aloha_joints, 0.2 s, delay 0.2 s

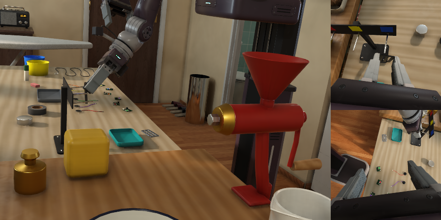R joints -2 56 -3 108 61 50 4, 430 -27 1059, -15 66 -73, 85 46 24, 94. L joints 4 39 82 42 35 -27 143, 527 282 907, 60 31 -74, 17 -95 -26, 29. Torso joints 886. Camera 523 1301 1154, -20 -94 -28, -98 18 9
[0.073, 0.683, 1.427, 0.733, 0.611, -0.478, 2.493, 0.31, -0.033, 0.977, -0.058, 1.883, 1.071, 0.867, 0.074, 1.00, 0.886]

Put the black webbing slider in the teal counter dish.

[0.029, 0.680, 1.312, 0.967, 0.798, -0.543, 1.969, 0.22, -0.034, 0.978, -0.059, 1.882, 1.071, 0.867, 0.075, 1.00, 0.886]
